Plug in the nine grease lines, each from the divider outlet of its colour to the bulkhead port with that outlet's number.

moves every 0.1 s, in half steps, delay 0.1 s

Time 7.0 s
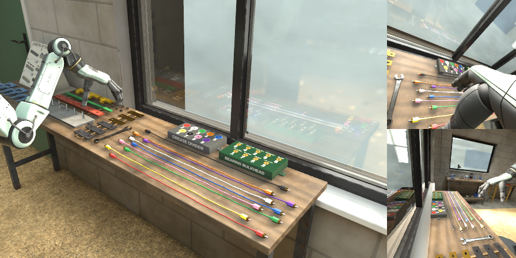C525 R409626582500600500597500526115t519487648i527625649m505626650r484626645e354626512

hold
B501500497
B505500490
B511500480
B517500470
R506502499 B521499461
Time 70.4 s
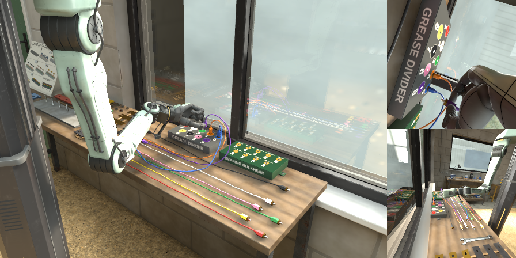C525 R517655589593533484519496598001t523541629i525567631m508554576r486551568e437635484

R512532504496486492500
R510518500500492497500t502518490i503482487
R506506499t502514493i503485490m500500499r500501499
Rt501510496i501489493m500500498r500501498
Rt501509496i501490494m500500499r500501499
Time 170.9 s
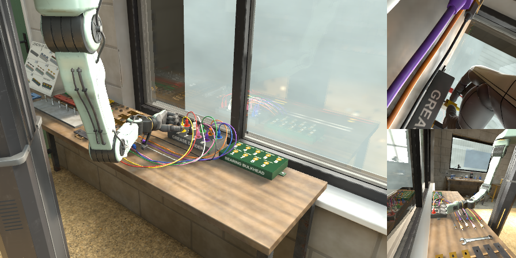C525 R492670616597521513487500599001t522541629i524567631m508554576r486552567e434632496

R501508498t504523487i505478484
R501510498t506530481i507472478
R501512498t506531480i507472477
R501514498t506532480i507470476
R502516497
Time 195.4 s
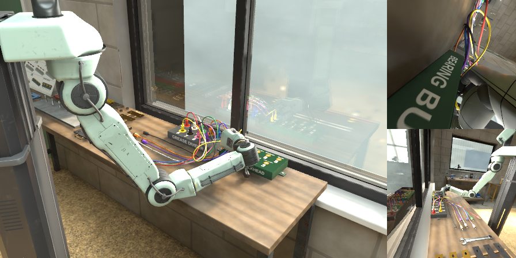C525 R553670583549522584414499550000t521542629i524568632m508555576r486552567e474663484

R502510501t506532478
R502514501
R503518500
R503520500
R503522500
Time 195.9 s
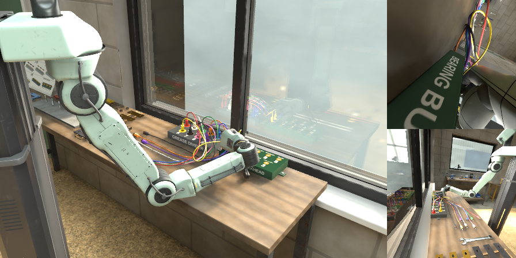C525 R553671583549522584414499550000t521543629i524569632m508555576r486551568e475662484

R504518501
R504522501
R504524501
R504526501
R504526501
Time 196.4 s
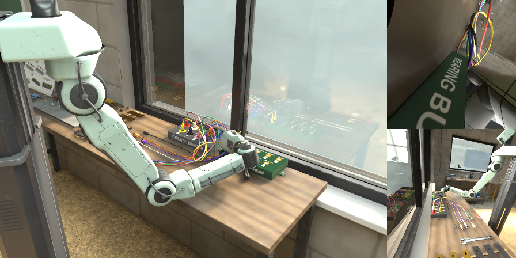C525 R553672582549521585414498550000t520544628i524569632m508555576r486551568e475662484

R504526501
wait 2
R502514501
R502504501
R502500501
R500496500
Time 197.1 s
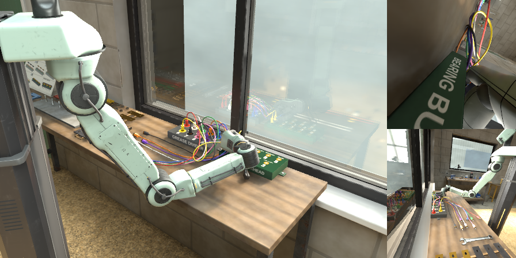C525 R553672582549523584414498551000t520544628i525569632m508555576r486551568e474663484

hold
hold
hold
hold
hold
hold
hold
hold
R500498500
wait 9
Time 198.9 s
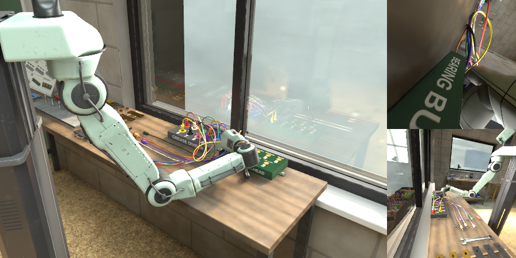C525 R553671582549522584414498551000t521544629i525569632m508555576r486551568e474663484

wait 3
Rt505525484i505473480m500499502r500500502
Rt503509495i502491492m500499507r500499506
Rt502492499i499507497m500498512r500497509
Rt501488501i498511498r500499507
Rt501487501i498512499m500500507r500499506
Rt500493501i498510500r500499504
Rt500499500i499506500r500499503
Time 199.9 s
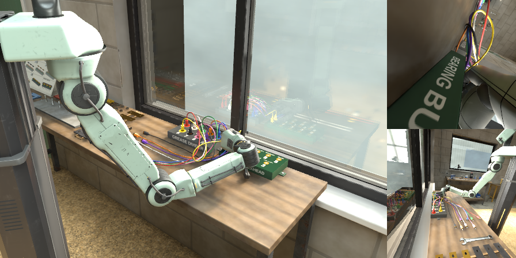C525 R553671583549522584414499551009t522536628i524576630m508552587r486549576e474663484

Ri499504500
Ri499502501
R497500498i499500501
R491498486
R484494474497500500500i500498500
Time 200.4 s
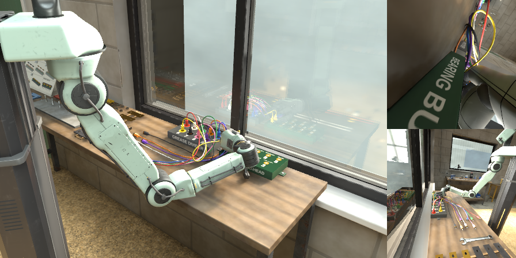C525 R552671582549522584414499551017t522533629i523584631m508553589r486548580e474663484

R475482462493502503500i500498500
R467470454488502506500i500498500
R458456459481506513500i500498500
R452444475473514520500
R445444490472520522500
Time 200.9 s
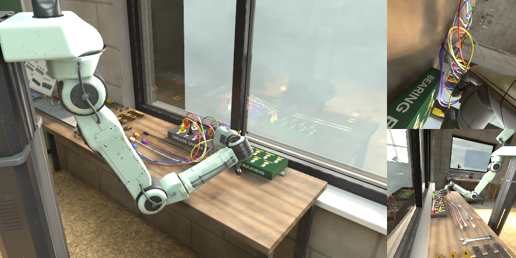C525 R545665572550533580415499553015t522533629i523581631m508553589r486548580e467666480

R442452505474526523500
R441456514475530524500
R435462522478536524500
R430468525480540525500
R424472529483542527500
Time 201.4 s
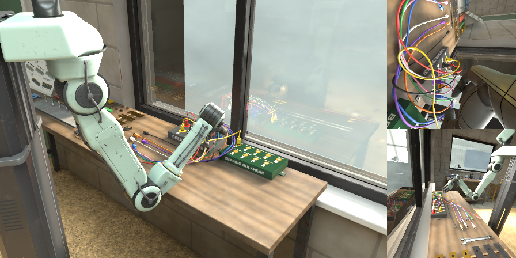C525 R527653573558564550436498577015t522533629i523580631m508553589r486548580e462668484

R422478532487544528500
R421484534489548529500
R417488536492550529500
R414492537495552531500
R411498537498554533500
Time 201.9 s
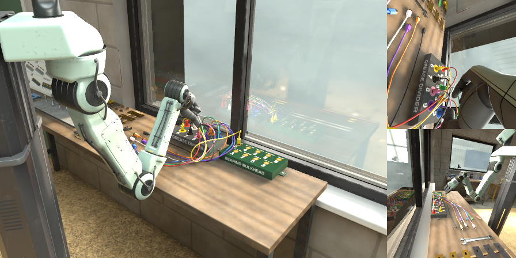C525 R505649580553583516477496597015t522533629i523580631m508553589r486548580e455666496

R410504539501556533500
R409510540504556532500
R410516539508556533500
R411520537511556533500
R414524537515556531500
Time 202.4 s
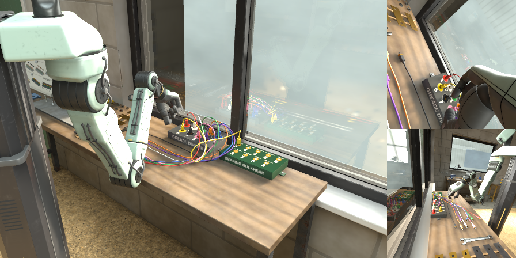C525 R479652590527596497532493595015t522533629i523580631m508553589r486548580e445664508

R414528537517554527500
R418532534520552524500
R424534534522550524500
R426536533525546520500
R431542534524544518500
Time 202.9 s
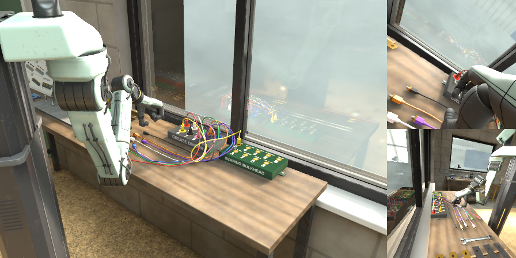C525 R455661600504600508575492566015t522533629i523580631m508553589r486548580e433664509

R434548533525544516500
R444550529527538514500
R456550527525530510500
R472544522520522507500
R484536515515514506500
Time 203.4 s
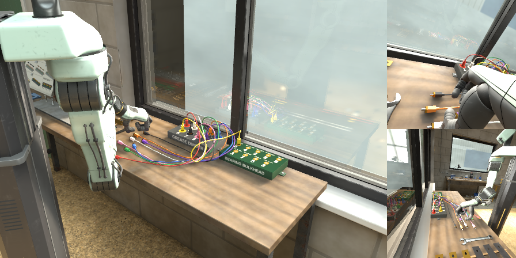C525 R439674610498595530594491534015t522533629i523580631m508553589r486548580e425666505

R493522510
hold
hold
hold
R499504509
R496508519501502498500
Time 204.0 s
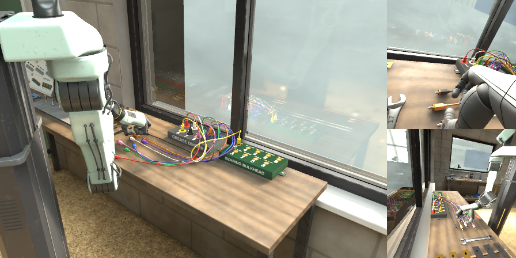C525 R438677612498594535595491529015t522533629i523580631m508553589r486548580e425666503

R494514525
R492520524502502501500
R494524518
R496522509500500500500
R498516503
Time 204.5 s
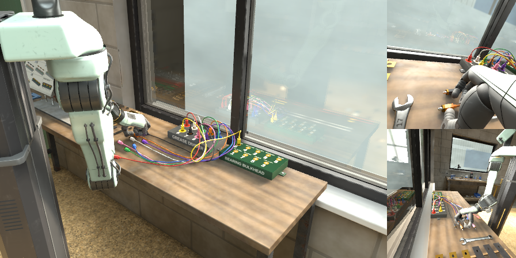C525 R437681617498593536596491528015t522533629i523580631m508553589r486548580e424665506

R499510502
R500506500
hold
hold
hold
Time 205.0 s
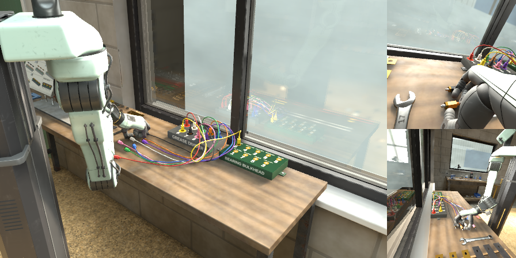C525 R436685618499593536596491528015t522533629i523580630m508553589r486548580e424665506

hold
hold
Ri500499500
Rt500503500i501496500
Rt500504500i501495500
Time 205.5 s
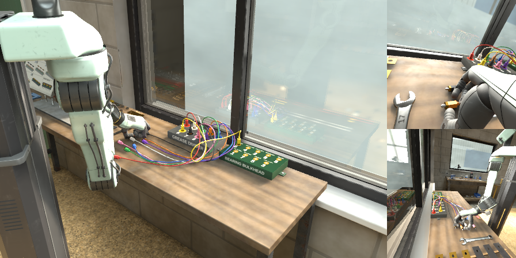C525 R436685618499593536596491528015t522533629i523580631m508553589r486548580e424665506

Rt500504500i501495500
Ri500495500
Rt499502500i500495500
Ri500495500
Rt500503500i501495500
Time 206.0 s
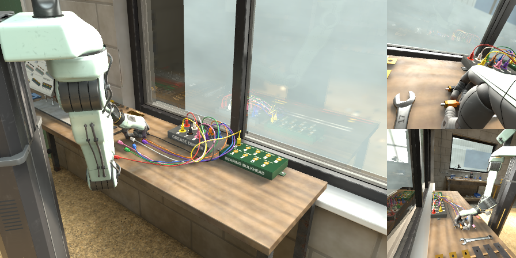C525 R436685618499593535596491528007t523537629i524573631m508553589r486548580e424665506

Rt500503500i500498500
Rt500500499i500499499r500500499
Rt500502498i500497498m500500497r500500497
Rt500504497i501495497m500500496r500500496
Rt501505498
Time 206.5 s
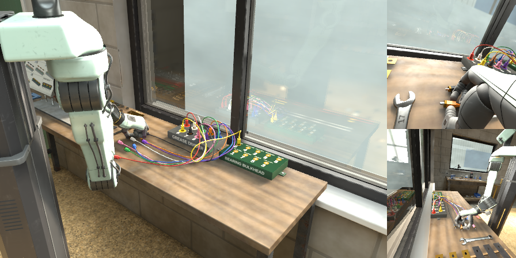C525 R436685618499593535596491528004t522538628i524570630m508553589r486548579e424665506

R500498500t501506498i501495498m500500496r500500496
R500494500t500503499i500497499m500500496
R500488500t500502500r500500497
R500484500m500500496r500501497
R500478500
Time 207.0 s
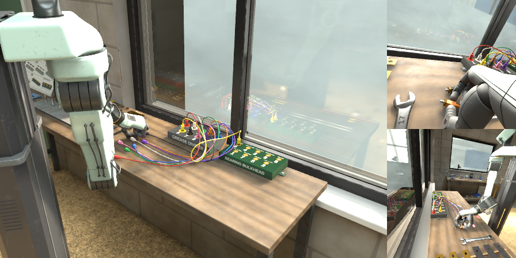C525 R436684618499593536596491528002t523540628i524569630m508553583r486548574e424665506

R500472500m500500497r500501498
R500478500t500504499i500496499r500501498
hold
hold
hold
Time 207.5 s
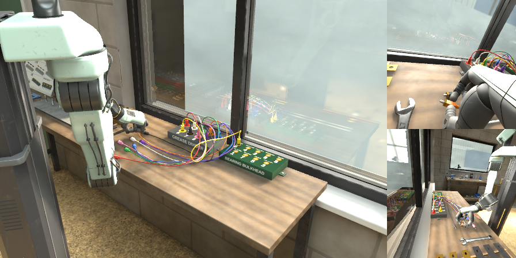C525 R436678618499593536596491528002t522540629i524568631m508553579r486550570e424664508

R507478497500492500500t500504498i501496498m500500501r500500501
R516456495498482499500t501507497i502493496
R528442488494470498500t501509496i502491495m500501499r500501499
R539436484488462496500m500501498
R552436476484456491500t501510495i502489494m500501497r500501498
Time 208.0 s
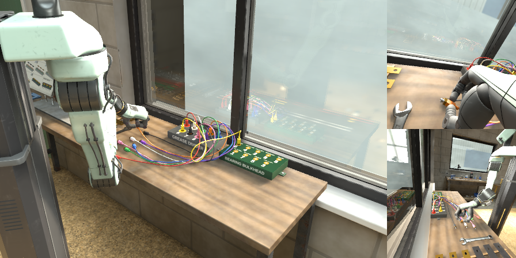C525 R439671617495594533591491540001t523541628i525568631m508553579r486550570e426664508

R561440470481452489500t501512494i502487493
R568448468479450485500t501514493i502486492
R575454465480450480500t501516492i502484490r500500499
R577462462479450478500t502519490i504482488
R581466460480450473500t502520489i504481487
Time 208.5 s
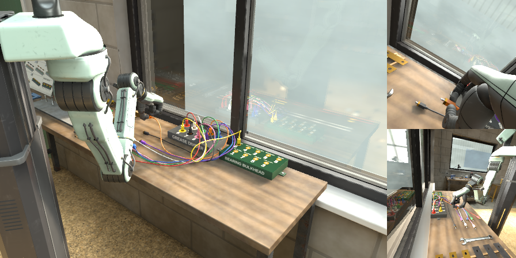C525 R457655608497599513563492577001t523541628i525567631m508554576r486551568e437662513

R582470458482448470500
R588474457486448468500
R592480455489446465500
R595484455493446463500
R597486455495446462500
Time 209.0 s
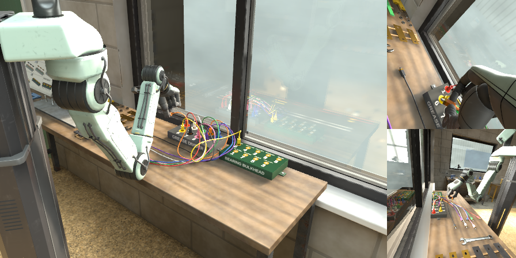C525 R481648596523597503515493599001t523541628i525567631m508554576r486551567e450660513

R597490455498448462500
R596494456504448464500
R595496458507448466500
R597500459510450465500
R597504462514452468500
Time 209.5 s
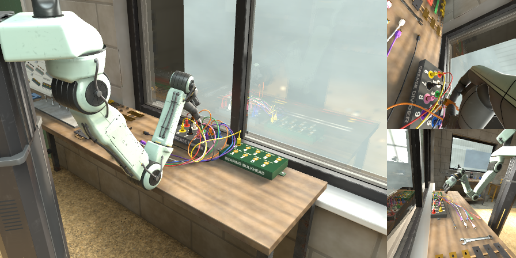C525 R509644585549584523463496593001t523541628i525567631m508554576r486551567e462662503

R595508465517454470500
R592510468520456472500
R590514471520458475500
R588522475522460476500t502517492i504482489m500500499
R587530479524464478500t501513494i503486491m500500498r500501499
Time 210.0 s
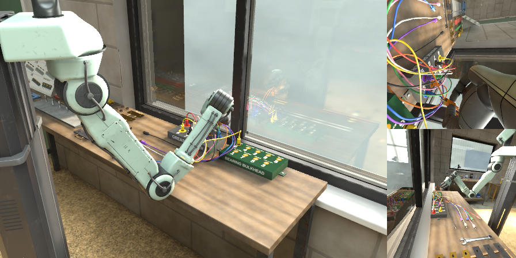C525 R533646577553565555429497571001t523541628i525567631m508554576r486551567e474661490

R582536483525470479500t500509496i502490494
R574540490524476480500
R562546496522484484500t501511495i503488493m500500501
R549550501519490487500t501510495i503489493
R535546506516496492500t501512495i502487492r500500501
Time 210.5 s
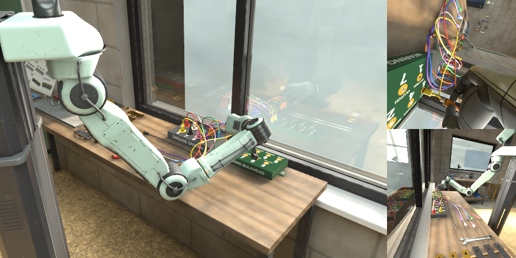C525 R556655574542538583411499546001t523541629i525567631m508554574r486552567e485657485

R520534507509502494500t501514493i501485490
R509520504505504496500t501516492i502484489
R502508501i503485490
R500502500t501511495i503488493m500500499r500500499
Rt501509496i502490494
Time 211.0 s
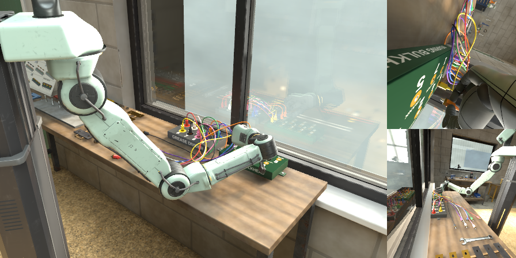C525 R562663575543528586411499545001t523541629i525567631m508554575r486552567e486656485

Rt500509496
Rm500500501
hold
hold
R499512502503500500500
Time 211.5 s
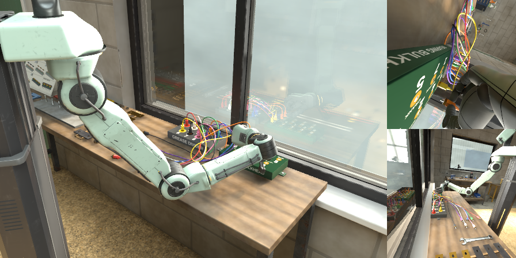C525 R562663575543528586411500545001t523541629i525567631m508554575r486552566e486656485

R497524500504500498500
R497526500504500498500
R500520500
R500516500
R500512500
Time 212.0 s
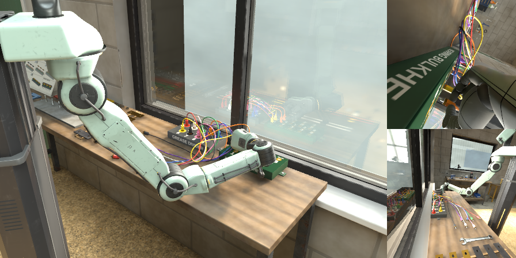C525 R561668575543525587411499545001t523541629i525567631m508554576r486552566e484657484

R500510500
R500512500
Rt502511495i502488493r500500501
Rt503513494i502486492
Rt504515493i503485490
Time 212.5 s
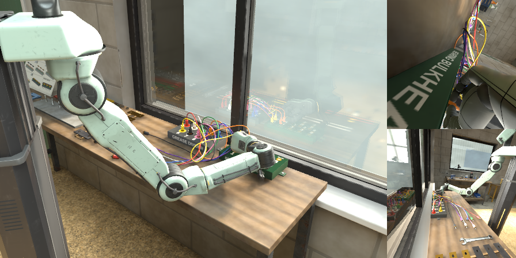C525 R561670575543525587411500545001t521541629i525567631m508554576r486552567e484657484

Rt504517491i504483488
Rt505522488i505478485r500499500
R500506500t506530481i507472478
R500508500t506531480i507471476
R500510500t507532479i508470475
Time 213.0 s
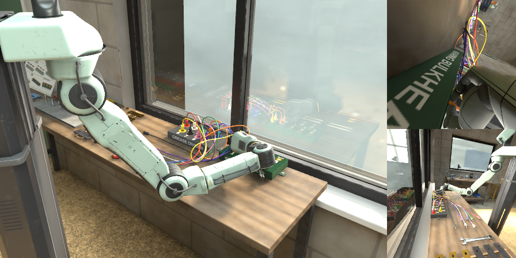C525 R561670575543525587411500545000t521541629i524567632m508554576r486551567e484657484

R500512500
R500514500
R502518501
R503520500
R501522498
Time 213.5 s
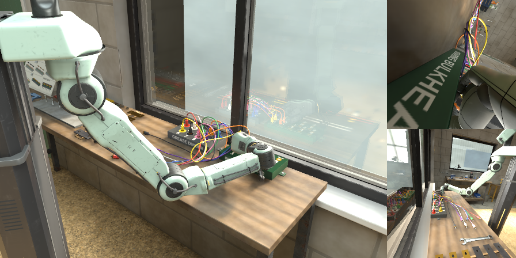C525 R562671575543525587411500545000t521542629i524568632m508554576r486551567e485657484

R503526500
R503526500
R503524500
R503526500499500502500
hold
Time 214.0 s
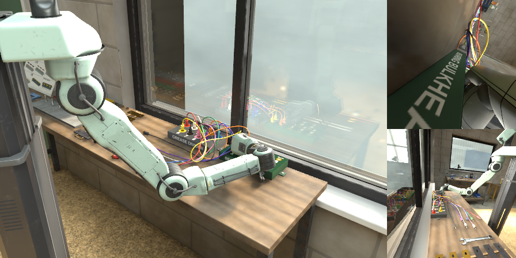C525 R562672575543524587411500545000t520543629i524568632m508554576r486551567e485657484

hold
R502514501
R500504500
R499500502t507531479i508468475
R499496502
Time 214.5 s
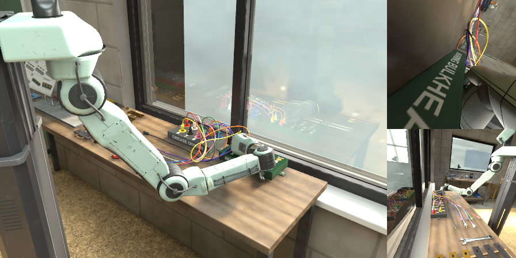C525 R562672575543525587411499545000t520543629i524568632m508554576r486551567e485657484

hold
Rt506528481i507470478m500500499r500501499
R500496500t505526483i506472480
Rt506529481i507470478
Rt506530480i507470477m500500501r500500501
Rt504523486i505478483m500499504r500498503
R499498502t502507495i501494493m500499507r500498506
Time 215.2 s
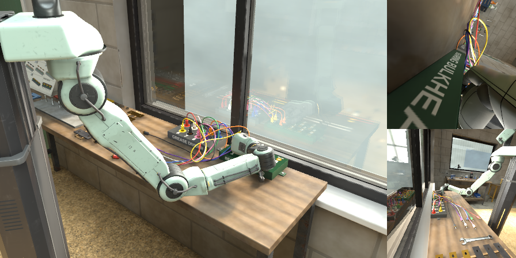C525 R562672575543525587411499545000t521543629i525568632m508554575r486552567e484657484

Rt501495500i499507498m500497510r500497510
Rt501493501i499510499m500499510r500500508
Rt501493501i499510500r500499506
Rt500495500i499505500m499501504r500499504
Rt500499499i500501500
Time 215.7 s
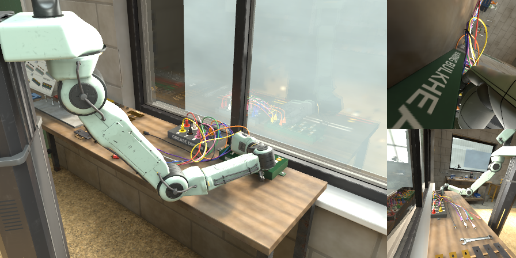C525 R561671575543525587411499545009t522537629i523577631m508552588r486550577e484657484

Ri500499500m500500501
R500500497t500501500
R496500495i500499500
R490496483
R484490471
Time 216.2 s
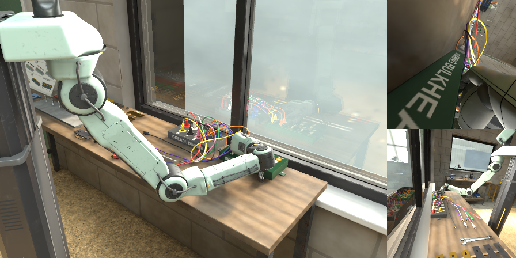C525 R561671574543525587411499545010t522536629i523577630m508552589r486548580e484658484

R473478458495498504500
R465462453491498506500
R455446457486500509500
R445436467483502513500
R436440479481508513500
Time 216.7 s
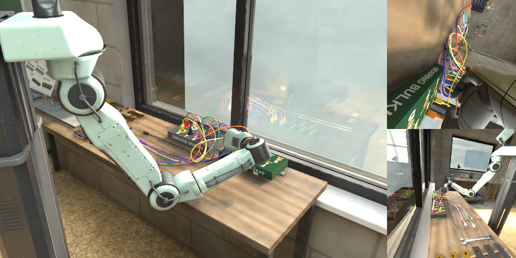C525 R551661563542535584411498545010t522536629i523577630m508552589r486548580e478662479

R428450490479514515500
R424458499478518516500
R417466502478522516500
R406476506480528518500
R398486508479532519500
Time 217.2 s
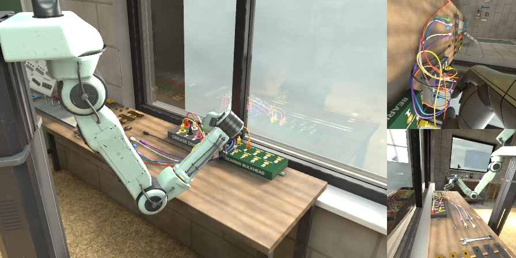C525 R533651560547554569419497558010t522536629i523577630m508552589r486548580e468666479

R393494508478536524500
R393500511478538526500
R393506511480538528500
R396510511480538530500
R397514509481538533500
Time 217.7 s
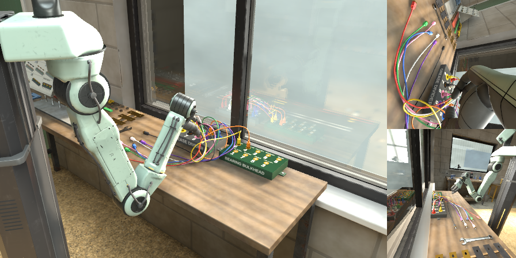C525 R501651562551579534448497585010t522536629i523577630m508552589r486548580e452670482

R391518510483538537500
R389522511484540543500
R389526511488542548500
R390530509492542549500
R388534508494540550500
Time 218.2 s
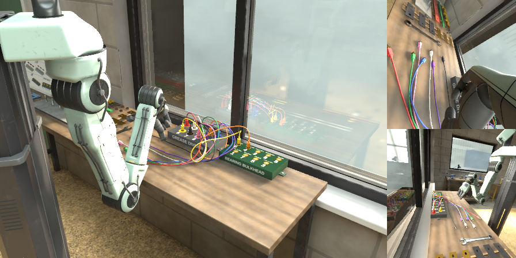C525 R470658563524597506486497599010t522536629i523577630m508552589r486548580e443671486

R388538508497538552500
R394544507502536551500
R402548506506532546500
R418546504506526539500
R435544505506518532500
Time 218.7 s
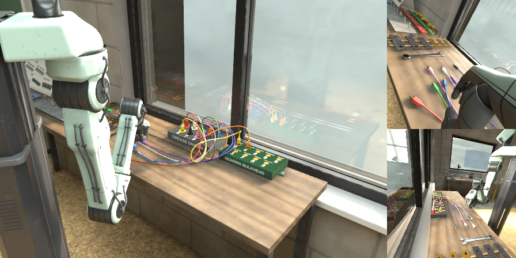C525 R441668565484599504518499598010t522536629i523577630m508552589r486548580e434674474

R455540504506510522500
R470532503505506514500
R486518502504502508500
R497506500
hold
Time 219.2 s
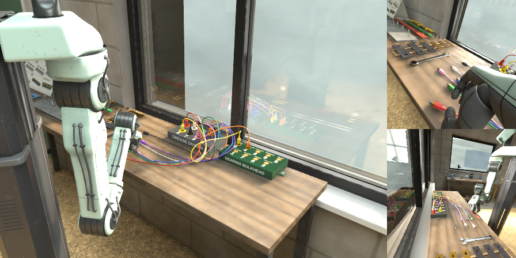C525 R429677566467594510527500596010t522536629i523577630m508552589r486548580e431674460

R500500500
hold
R492504501500502500500
R482508504
R476516505
R475522507499502502500
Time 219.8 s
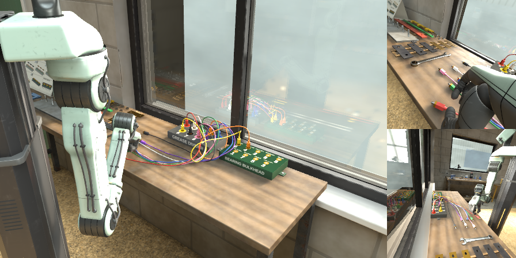C525 R428678566467594510528500596010t522536629i523577630m508552589r486548580e431674459

R480524503
R489522502
R494516501
R499510502
R500506500
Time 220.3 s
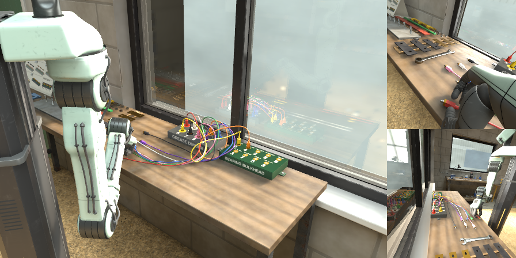C525 R423684567467594510529500596010t522536629i523577630m508552589r486548580e431674457

hold
R500500500
R500500500
Ri500499500
Rt500504500i501495500
hold
Ri501495500
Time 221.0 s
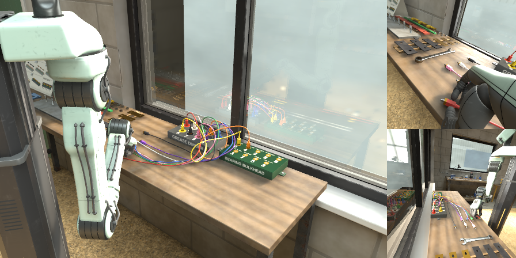C525 R422685567467594510529500596007t522537629i524574631m508552589r486548580e431674456

Rt500502500i500495500
Ri500495500
Rt500502500i499500500
Rt500500499i500499499r500500499
Rt500502498i500497498m500500497r500500497
R500498500i501497498m500500496r500500496
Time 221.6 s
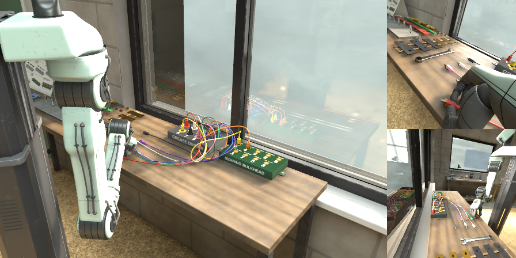C525 R422685567467594510529500596002t522540629i524570631m508552589r486548580e431674456

R500494500t500503499i500496499
R500488500m500500496r500501497
R500484500t500504499i500496499r500501497
R500478500t501505498i501495498m500500496r500500497
R500472500t500504499i500497499m500500496r500501497
